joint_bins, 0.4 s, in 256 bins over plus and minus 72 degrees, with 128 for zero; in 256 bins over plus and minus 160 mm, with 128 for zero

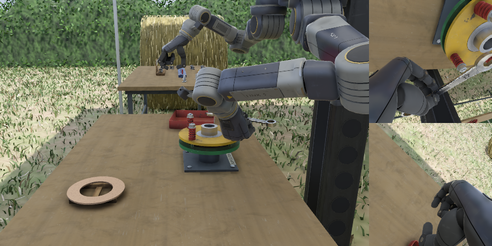R joints 79 77 -73 121 70 -79 28, 429 -272 273, 0 0 -100, 98 18 0, 17, tips 17 24 107, 17 70 108, 6 43 74, -10 40 66, -21 39 59. L joints 81 71 -109 110 116 -87 79, 226 146 184, -63 -78 -3, -2 -3 100, 1, tips 16 -38 124, 23 -54 125, 4 -55 126, -10 -37 59, -21 -37 54. Torso joints 643. Base. Camera 412 994 424, -2 -96 -28, -100 2 -1

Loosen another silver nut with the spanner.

128 128 128 128 128 128 128 46 128 128 128 128 128 128 128 128 128 128 128 128 128 128 128 109 134 129 120 122 109 102 1 128 128 128 128 128 128 128 128 128 128 128 128 128 128 128 128 128 128 128
